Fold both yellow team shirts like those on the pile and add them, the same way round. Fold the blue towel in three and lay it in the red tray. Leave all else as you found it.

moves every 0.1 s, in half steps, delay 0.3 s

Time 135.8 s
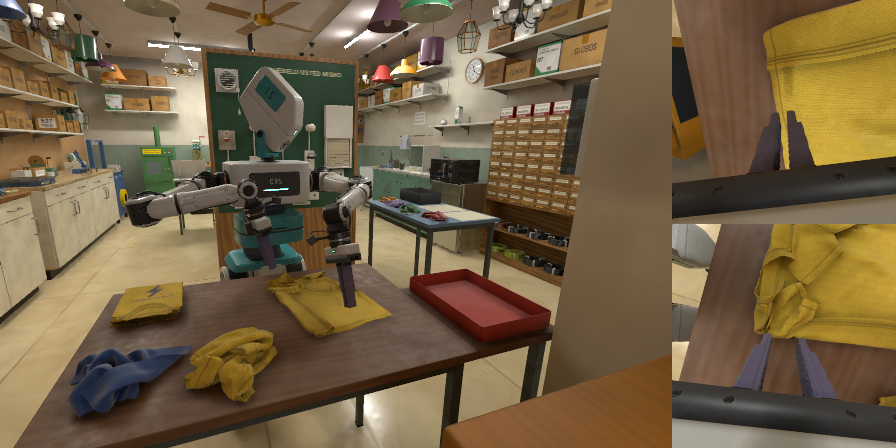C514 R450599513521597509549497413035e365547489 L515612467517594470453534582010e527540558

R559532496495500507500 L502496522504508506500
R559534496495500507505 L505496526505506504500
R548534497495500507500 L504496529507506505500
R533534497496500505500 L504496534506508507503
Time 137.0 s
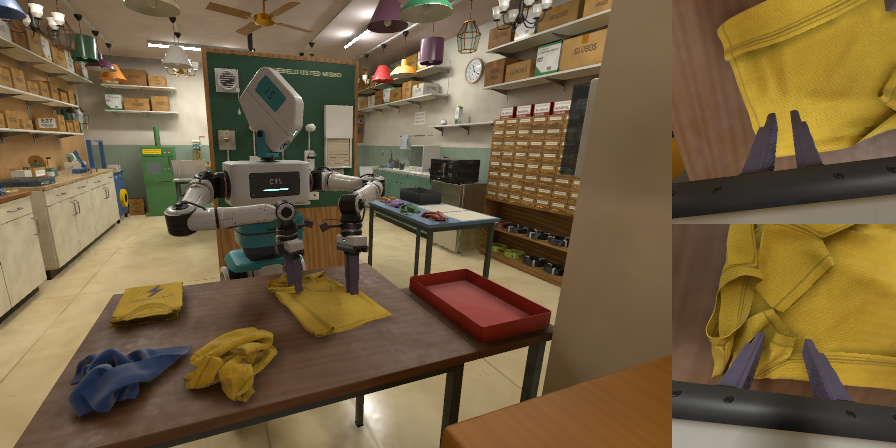C514 R470620512510599503550498413055e391556490 L517609486501598480465519591020e543539571

L508494546507508505500
R500500500500500500467 L509494544507506505500
L508492541506506507500
R500500500500502500490 L506492541506508507503
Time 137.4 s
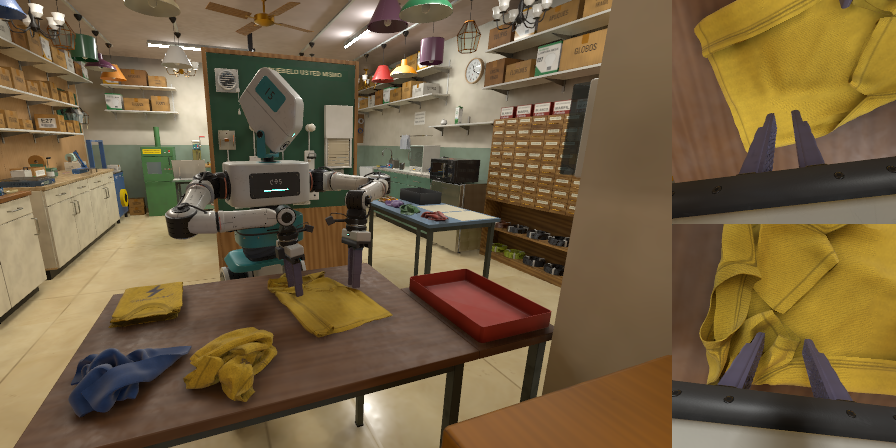C514 R470622512510599503550498413047e391556490 L518608496496599484469514594023e548538578

L507494539507508505500
R500498500500500500494 L506496536507506505500
R500500500500498500494 L503496531504506506500
R500500500500500500495 L502496529504508506500
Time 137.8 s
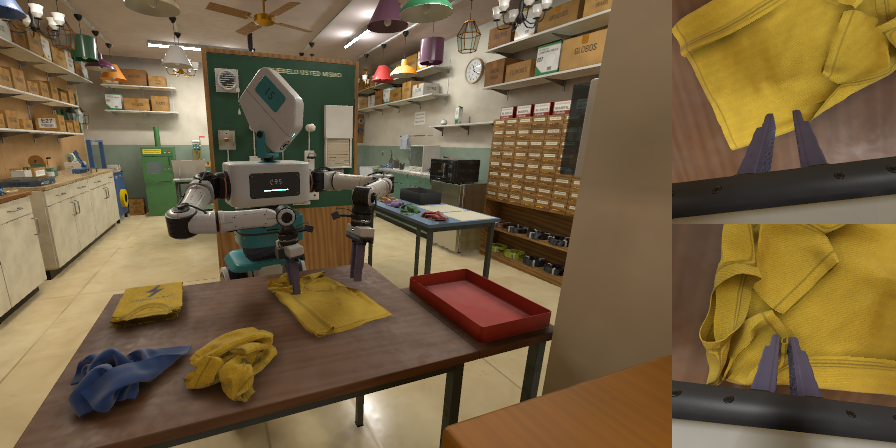C514 R470622512510599503549498413012e391556490 L520606505491599488474509596026e553538584

L504496525507508505500
L503498520507508505504
L501498513506506507500
L501498509504506506500
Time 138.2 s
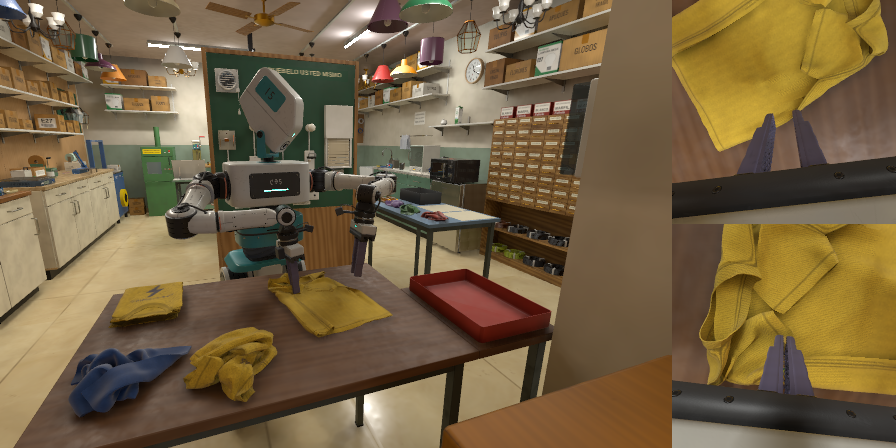C514 R470622512510599503549498413003e391556490 L521605512487599492478505597026e555539588

L499500504503504503500
hold
L500500500
hold
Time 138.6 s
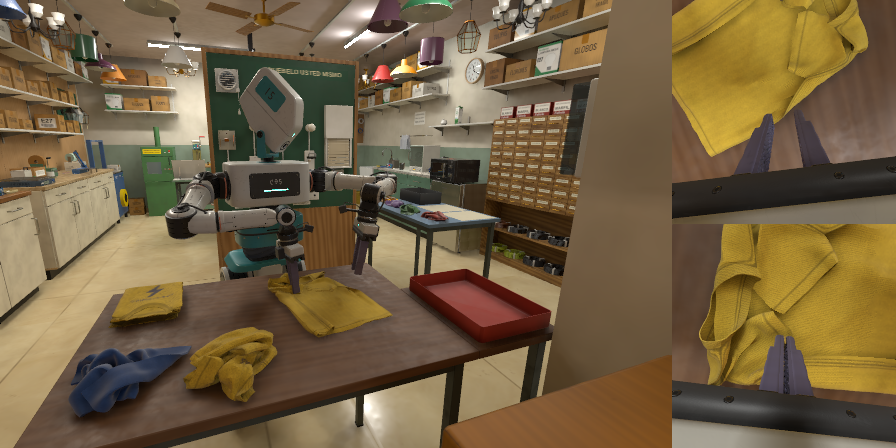C514 R470622512510599503549498413003e391556490 L521605515483598497483500599030e555539589

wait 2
R498488499501500498500 L495500502501504498500
R494476498502500494500 L488500504501506496500
R489464494503500493500 L478500507501508496500e496492494
R486456493505498493500e482488497 L472500507499508497500e496490494
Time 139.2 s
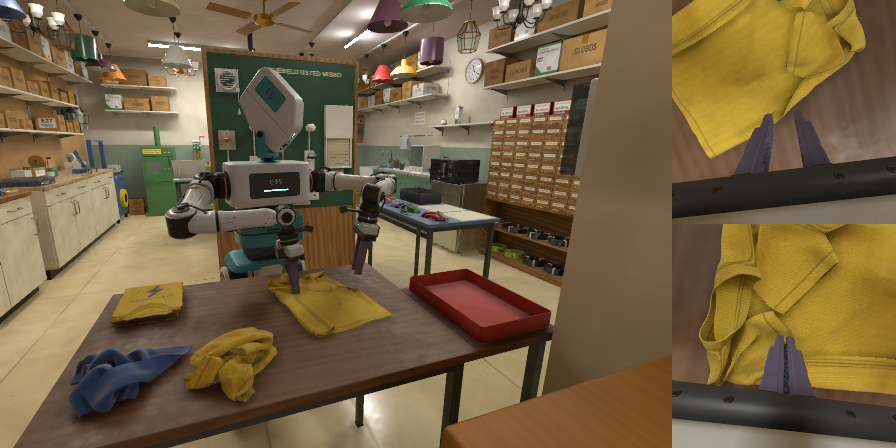C514 R470621512511599503549498413003e390556490 L521605515483598497484500599030e555539588

R484458492505498493500e470480495 L467500507499508497500
R479468492505500493500e463484497 L465500508501508496500
R475476486505500491500 L461502507501508496500
R468488484506500489500 L457508505500510494500
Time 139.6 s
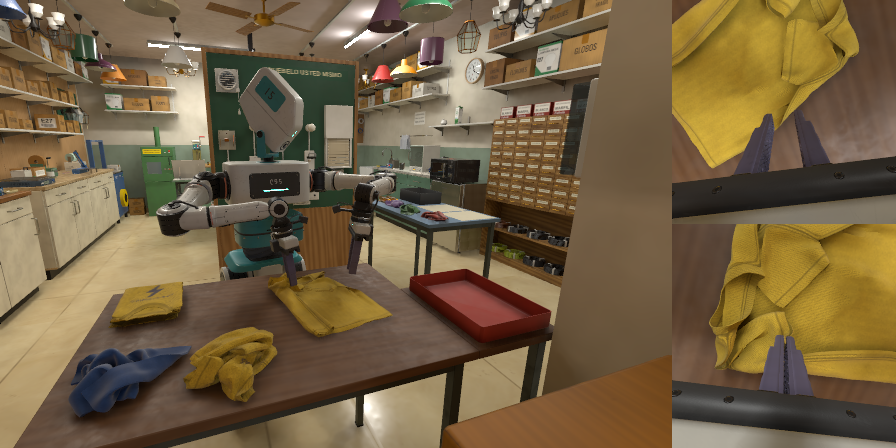C514 R467613510516599506550497413003e384553488 L515605516485599498490500599030e554538587

R459492478507500488500 L451514505500512494500
R450492473509500488500 L445518505500512494500
R445492469508500490500 L445522505498510493500
R445494469506500489500 L445522503498510493500
